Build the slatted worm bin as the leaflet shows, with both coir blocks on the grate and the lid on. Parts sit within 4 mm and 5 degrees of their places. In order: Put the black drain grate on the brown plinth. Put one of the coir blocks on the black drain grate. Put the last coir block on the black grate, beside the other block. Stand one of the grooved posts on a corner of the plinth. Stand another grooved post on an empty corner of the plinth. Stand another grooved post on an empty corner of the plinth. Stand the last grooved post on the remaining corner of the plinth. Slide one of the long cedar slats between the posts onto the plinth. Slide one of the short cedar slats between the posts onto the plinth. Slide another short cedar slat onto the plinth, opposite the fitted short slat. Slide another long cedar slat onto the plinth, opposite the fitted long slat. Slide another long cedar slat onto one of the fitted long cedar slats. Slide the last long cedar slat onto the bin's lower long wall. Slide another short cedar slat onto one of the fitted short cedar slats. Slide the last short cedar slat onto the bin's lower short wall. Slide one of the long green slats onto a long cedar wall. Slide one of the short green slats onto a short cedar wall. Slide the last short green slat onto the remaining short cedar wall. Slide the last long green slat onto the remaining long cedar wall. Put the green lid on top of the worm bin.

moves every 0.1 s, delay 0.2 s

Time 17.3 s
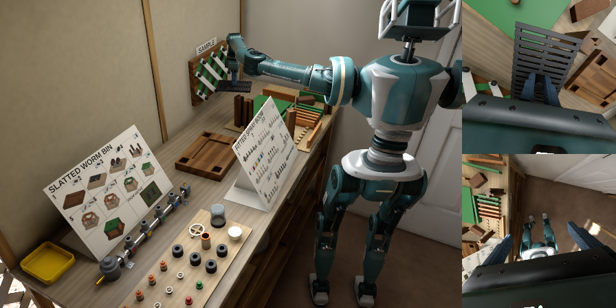C536 R681624644500600501600500494110e739583597 L501689660500600501488501401017e521633587

hold
hold
hold
hold
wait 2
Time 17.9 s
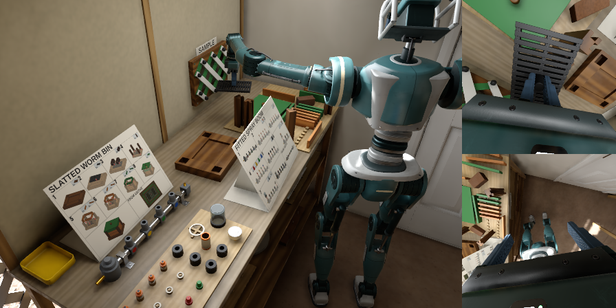C536 R681624644500600501600500495110e738583597 L501689660500600501488501401017e521633587

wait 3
Le499505500
hold
Le499508500
hold
Le499507500
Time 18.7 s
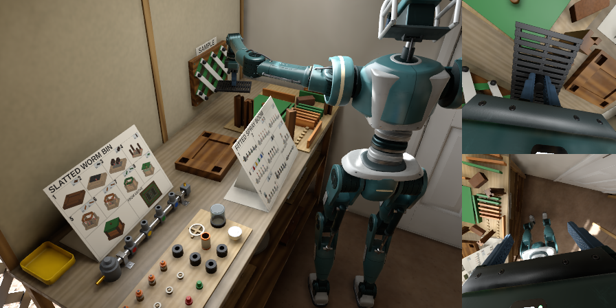C536 R681624644500600501600500495110e739582597 L501689660500600501488501401017e521634587

hold
Le499508500
hold
hold
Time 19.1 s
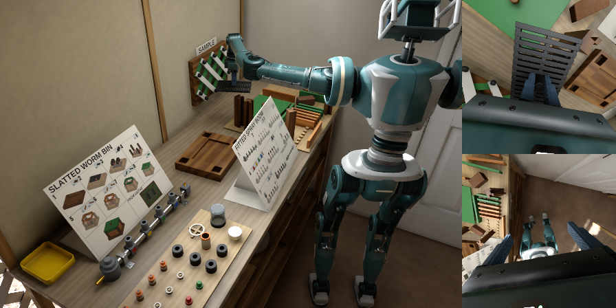C536 R681624644500600501600500495110e738583597 L501689660500600501488501401017e520637587

hold
Re500499500 Le500504501
hold
hold
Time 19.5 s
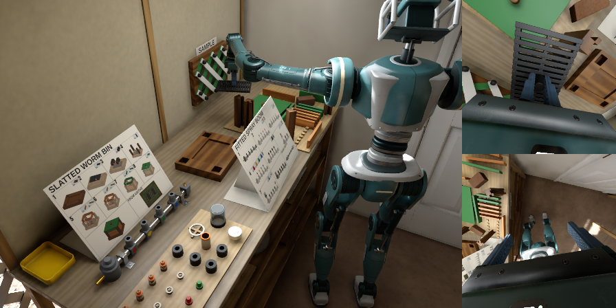C536 R681624644500600501600500495110e738583597 L501689660500600501488501401017e520639587

L500494500
L500488499
L499486496500498500500
L497489490500495500500
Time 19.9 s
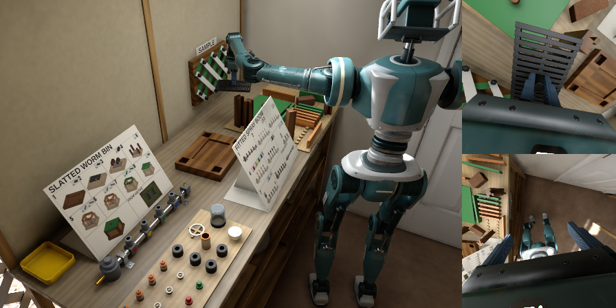C536 R680624644500600501600500495110e738583597 L501687660500600501488501401017e521640587

L493495479500490500500
L490501468500486500500
L488505462500483499500
L487506461500482499500
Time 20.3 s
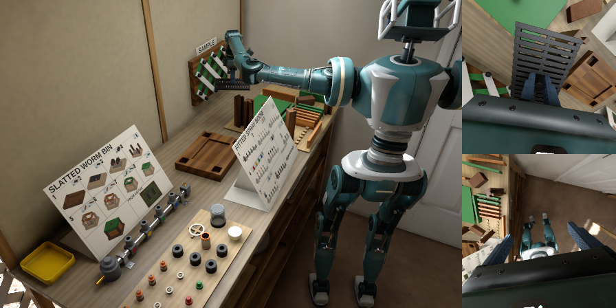C536 R681624644500600501600500495110e738583597 L499684653500600501500501400017e519639583

L487507460500482500500
L488507461500482500500
L487507460499481500500
L487508460499482500500
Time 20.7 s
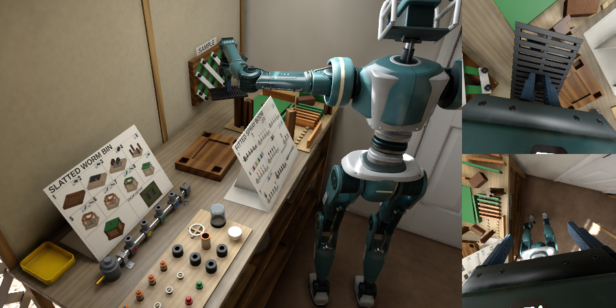C536 R681624644500600501600500495110e738583597 L493687636500600501526501404017e516639566

L487512462500483500500
L487517461500482500500
L488521461500482499500
L487525460500482500500e506501470
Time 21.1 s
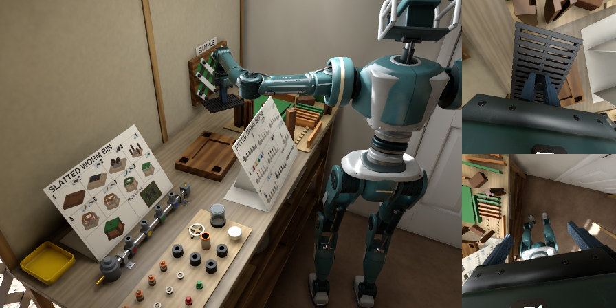C536 R681624644500600501600500495110e738583597 L488692619500600501552501414017e516639551

L487527461500482500500e506502474
L487527460500482500500e507501475
L487527460500482500500e507502477
L487527461500482500500
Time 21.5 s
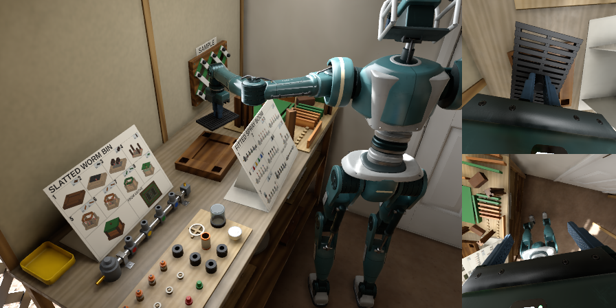C536 R680624644500600501600500495110e738583597 L482703601500600500574500432017e519638538

L488527463500483500500
L489526467500485500500
L493521479500490500500
L497516490500495500500
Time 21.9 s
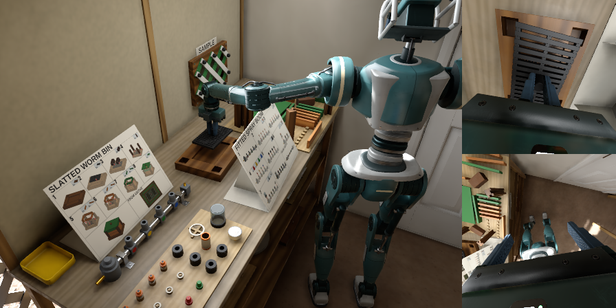C536 R681624644500600501600500495110e738583597 L477715585500600501589500454017e522639529

L499512497
L499510499e500505501
L500509500e500505501
L500507500e500503501
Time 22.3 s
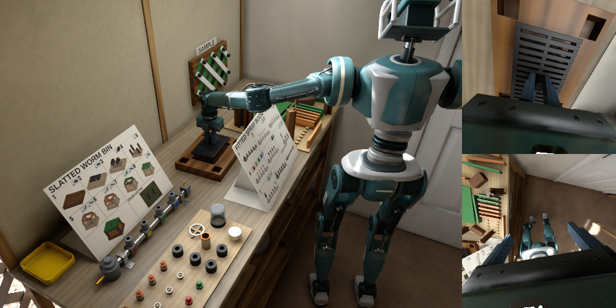C536 R681624644500600501600500494110e738583597 L476722581501600501592500461017e523640528

L500504500
L500502501
hold
L500500500
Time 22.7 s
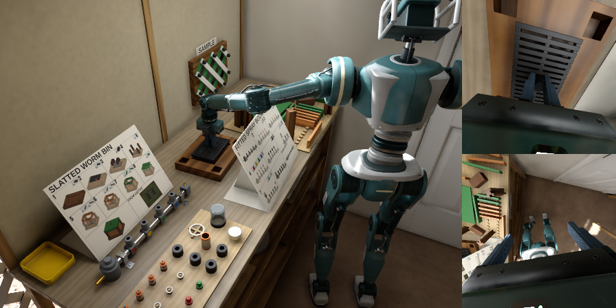C536 R680624644500600501600500495110e738583597 L475725580500600501592500461017e522642529

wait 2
L501503500
L501506499
L501506500
L500506500500500501500
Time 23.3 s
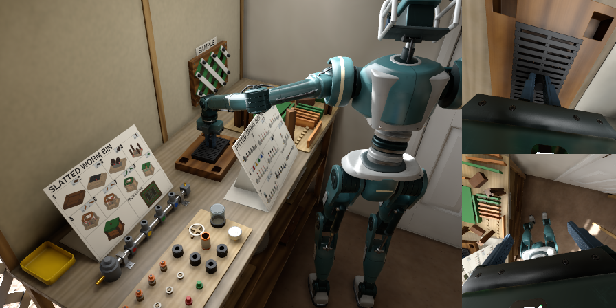C536 R681624644500600501600500495110e738583597 L476726581500600501592500460017e522642529

L500506500
L500506500
L500506500
L500505500
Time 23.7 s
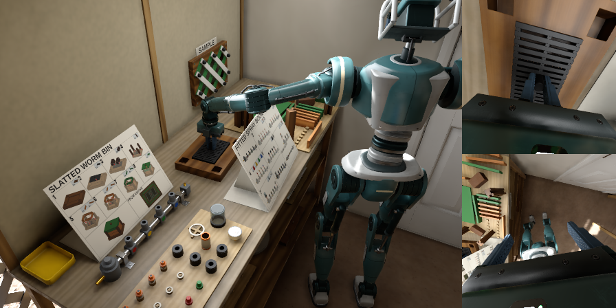C536 R681624644500600501600500495110e738583597 L476729580500600501592501460017e522642530

hold
hold
hold
hold
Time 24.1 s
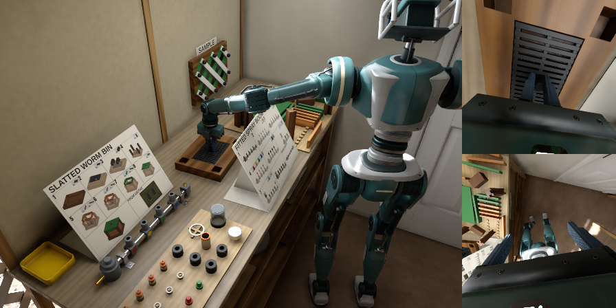C536 R681624644500600501600500495110e738583597 L476731580500600501592500461017e522643531

L500501500500500500515
hold
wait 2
L500496500
L501489500
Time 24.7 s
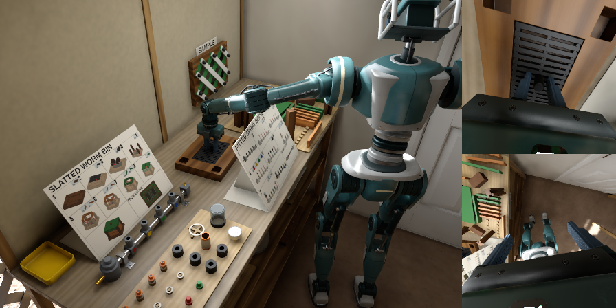C536 R681624644500600501600500495110e738583597 L476731581500600501592500460032e521643531

L503484501500502500500
L505482503500505500500e502497494
L509483506501509500500e503498492
L515486510501514499500e502498495
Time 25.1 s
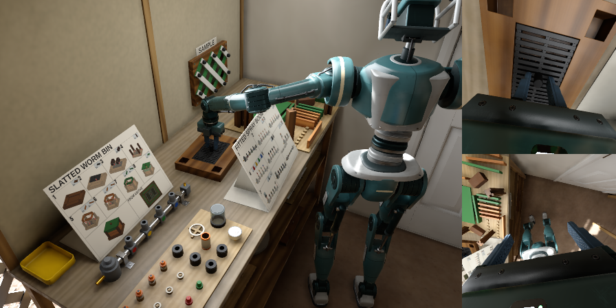C536 R681624644500600501600500495110e738583597 L476727581500600501591500459032e522641529

L518489512501517499500e502496495
L519491514501517499500e501498498
L520491513501517498529
L520491513501518498500
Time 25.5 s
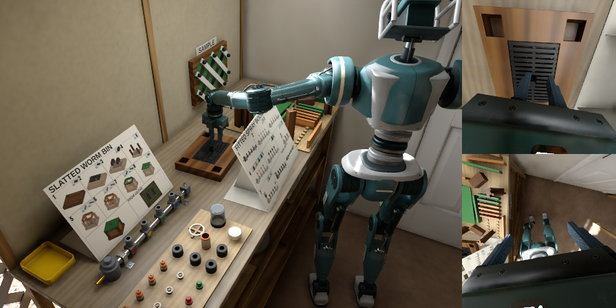C536 R681624644500600501600500495110e738583597 L482721585501600502582501442032e523640526

L520491513501518498500
L519491514502518498500
L520491513501518498500
L520491512501518499500e499502502
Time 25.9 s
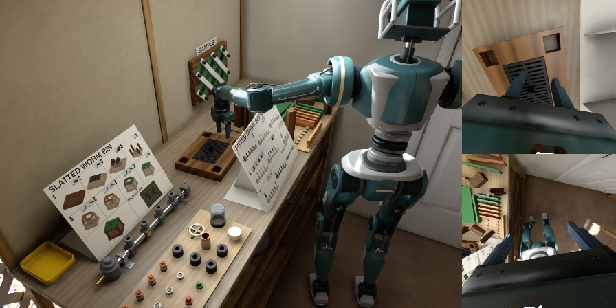C536 R681624644500600501600500495110e738583597 L491717590503600503563500423056e524639526

L519491513501517499500e499503502
L519491513501517498500
L520492513500518498500
L520492512500518498500
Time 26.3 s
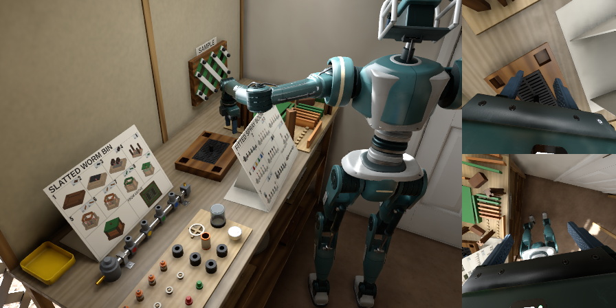C536 R681624644500600501600500495110e738583597 L499713596506600504540501408061e523639527

L519491513500518498500
L519491512500517498500
L520491512500518498500e496504509
L519491512500518498500
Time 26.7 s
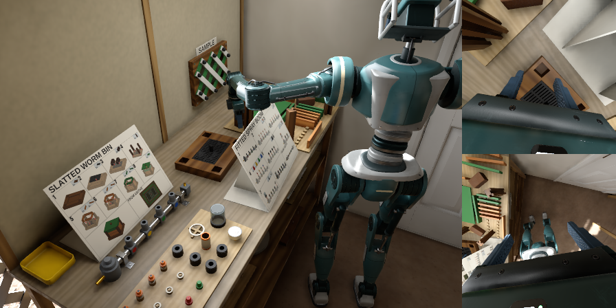C536 R681624644500600501600500495110e738583597 L508709602509600502513500401061e522638530

L519493513500518498500
L519495512500517498500
L519498512499517498500
L519500512499518498500
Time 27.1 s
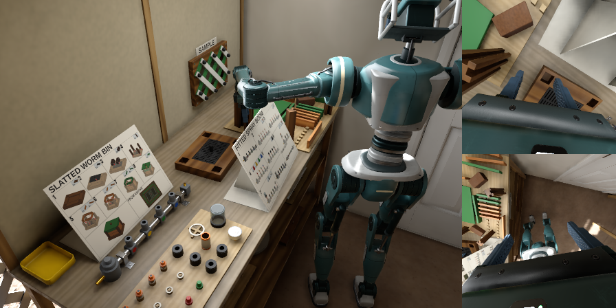C536 R681624644500600501600500495110e738583597 L516705607512599499486501401061e520639534

L520501513500518498500
L519500512500518498500
L519500512499518499500
L519501512499517499500
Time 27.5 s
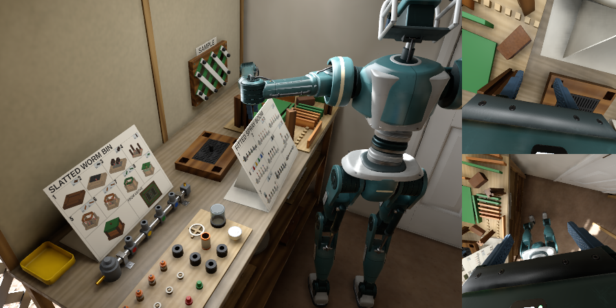C536 R681624644500600501600500495110e738583597 L525705613514599495460501408061e518639541

L519502512499517498500
L519504512499518498500
L518508512499518499500
L518513512499517499500
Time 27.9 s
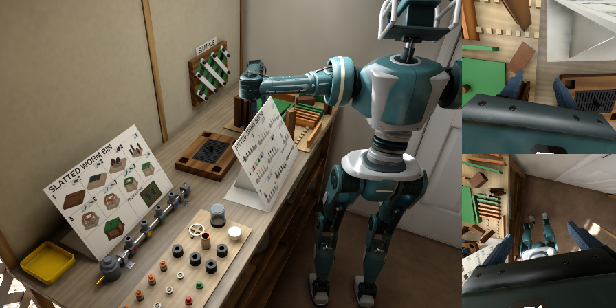C536 R681624644500600501600500495110e738583597 L533705618514598490437501422061e516639550

L517516511499516499500
L515518510499515499500
L511518507499511499500
L506516503499505500500
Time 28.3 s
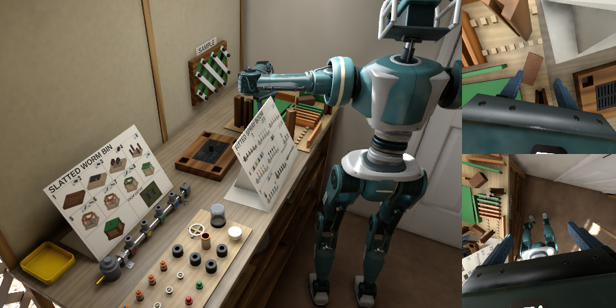C536 R681624644500600501600500495110e738583597 L541710623512598484419501442061e516640561

L502514501500502500500
L500515500
L500514501
L500511500
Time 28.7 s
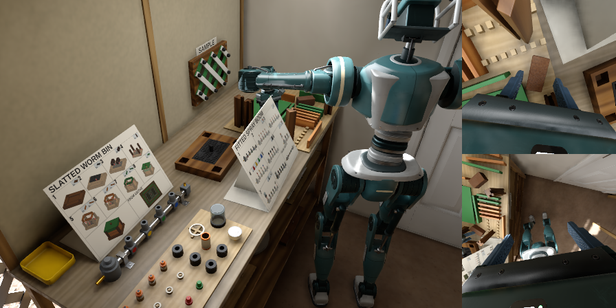C536 R681624644500600501600500495110e738583597 L544718625511598482413501451061e516641567

L500507500
L500504500
hold
hold
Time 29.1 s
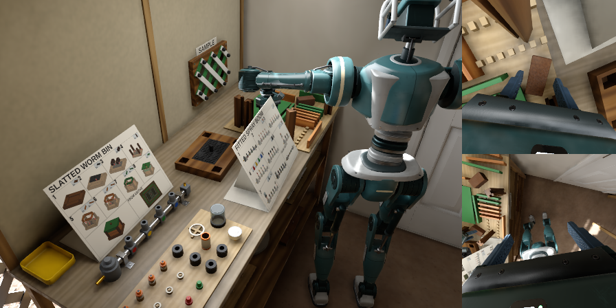C536 R681624644500600501600500495110e738583597 L544723625511598482413501451061e516641569

hold
L500504500
L500508500
L500514500
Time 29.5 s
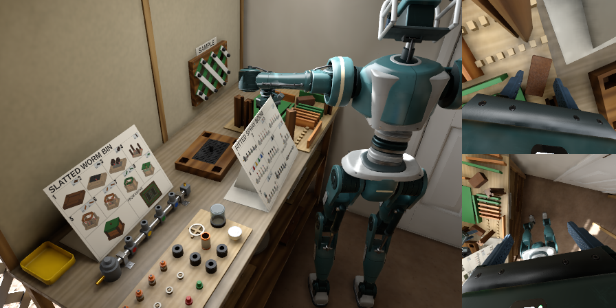C536 R681624644500600501600500495110e738583597 L544723625511598482413501451061e516641569

L500517500
L500517500
L500515500
L500510501
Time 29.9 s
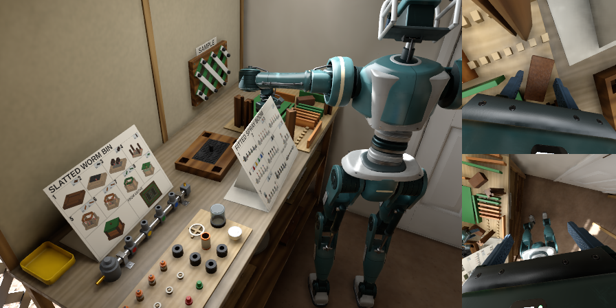C536 R681624644500600501600500495110e738583597 L544729625511598482413501451061e516642571

L500506500
hold
hold
L500500500501500500477
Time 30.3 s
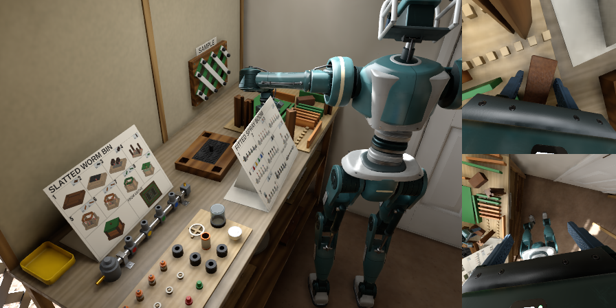C536 R681624644500600501600500495110e738583597 L544734625511598482413501451061e517643573

hold
L500500500
hold
hold
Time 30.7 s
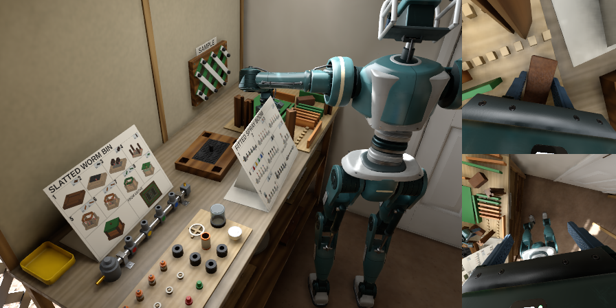C536 R681624644500600501600500495110e738583597 L544734625511598483413501451046e517643573

hold
L500500500500500500493
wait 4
L500490500
L500477500
L499463500
L498454500500499500500
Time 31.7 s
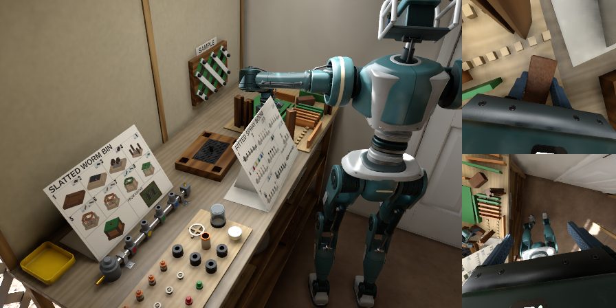C536 R681624644500600501600500495110e738583597 L544732625511598483413501451044e517643572

L494450499499498500500
L490449498499498500500
L488449498500497500500e499500485
Re499502500 L488450498500497500500e500502489
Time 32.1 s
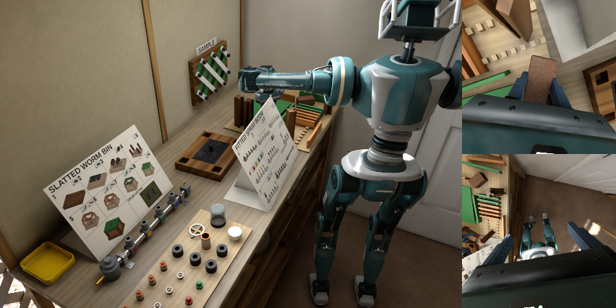C536 R681624644500600501600500495110e738583597 L543713625511598483414501449044e516640565

L488458498499497500500
L488468499499497500500
L483484497499496500500
L475495495500494500500
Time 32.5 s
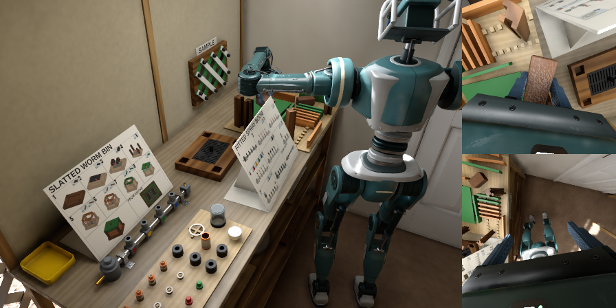C536 R681624643500600501600500495110e738583597 L538692624512598484416501446044e516640559

L464499490500490500500
Re500499500 L456501486500488500500e501503482
L458507485500489500500e502503483
L464514485500490501500e503502485
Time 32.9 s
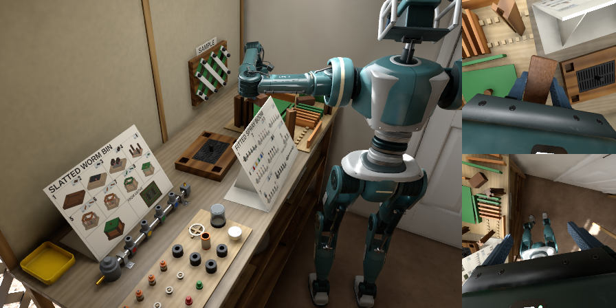C536 R681624644500600501600500495110e738583597 L527688621514598484422501438044e516640555

L464521482500489501500
L463525480500488500500
L463526476500488500500
L464526474500489501500
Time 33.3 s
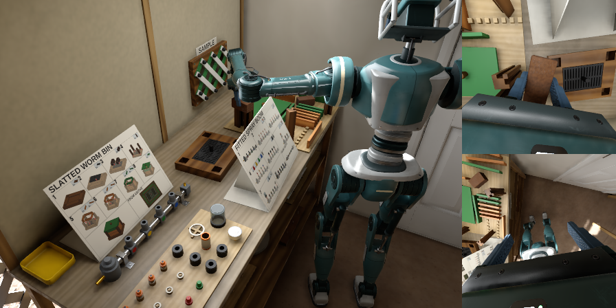C536 R681624644500600501600500495110e738583597 L509693614516598487433501425044e517641548

L465526472500489501500
L467526471500489501500e503504490
L469526471500489501500e503506491
L474525472500490500500
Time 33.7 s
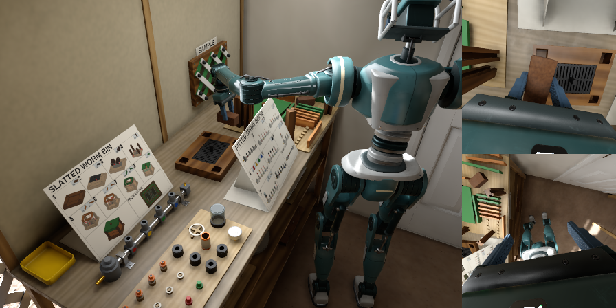C536 R681624644500600501600500495110e738583597 L494705603518598490448501415044e518640543

L483522480500494500500
L492517491500497501500
L497512497
L500510499
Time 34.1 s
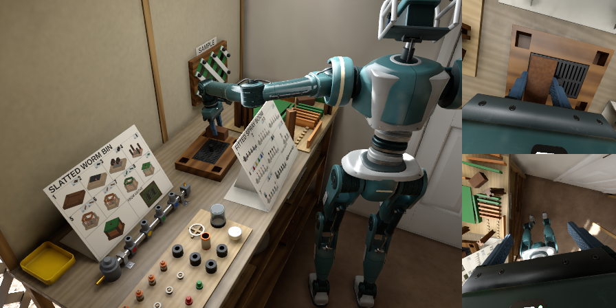C536 R680624643500600501600500495110e738583597 L483716592520598493460501408044e518642540

L500509500
L500508500
L500505501
L500503500
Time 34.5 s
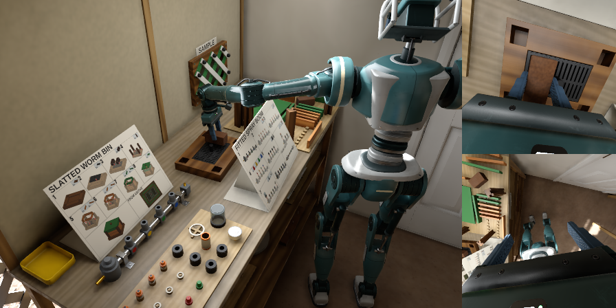C536 R681624644500600501600500495110e738583597 L482721591519598493461501408044e518642541

hold
hold
hold
L500503500
